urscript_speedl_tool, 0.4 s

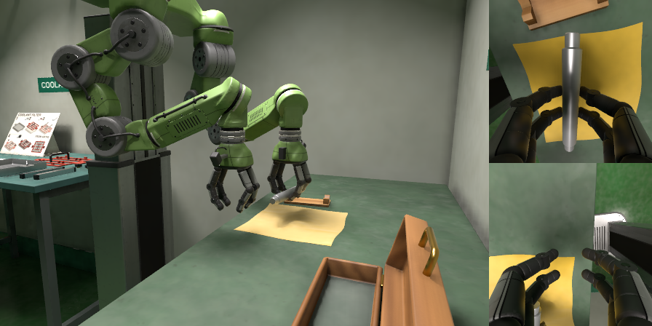R -28 235 792, 0 100 0, -91 0 41, 34, tips 18 -25 146, 18 25 146, -18 25 146, -18 -25 146. L 123 244 914, 0 100 0, 81 0 -58, 17, tips 18 17 145, 18 -17 145, -18 -17 145, -18 17 145. Base. Camera 311, 0 17 99, 100 0 0

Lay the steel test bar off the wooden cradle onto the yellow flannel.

speedl(in_tool([0.000, 0.000, 0.000, 0.00, 0.00, 0.00]), a=5) # right
rq_move(186) # right
set_thumb([0.000, 0.000, 0.000]) # right
set_index([0.000, 0.000, 0.000]) # right
set_middle([0.000, 0.000, 0.000]) # right
set_ring([0.000, 0.000, 0.000]) # right
speedl(in_tool([-0.052, 0.005, 0.010, 0.00, 0.00, -0.42]), a=5) # left
rq_move(250) # left
set_thumb([0.000, 0.000, 0.000]) # left
set_index([0.000, 0.000, 0.000]) # left
set_middle([0.000, 0.000, 0.000]) # left
set_ring([0.000, 0.000, 0.000]) # left
set_base([0.000, 0.000, 0.000])
